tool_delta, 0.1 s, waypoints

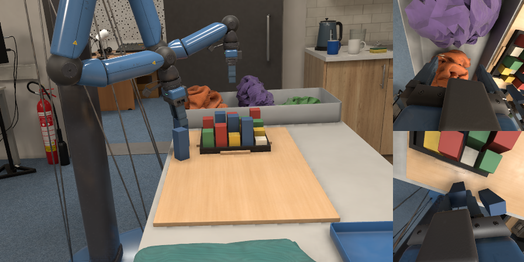R -78 366 1222, 15 99 8, 46 0 -89, 37. L 136 295 1586, 0 100 0, -4 0 -100, 94. Base. Camera 480, -2 32 95, 100 6 0

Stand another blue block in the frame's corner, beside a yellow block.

R525493436500501501490 L500501500 B500500500
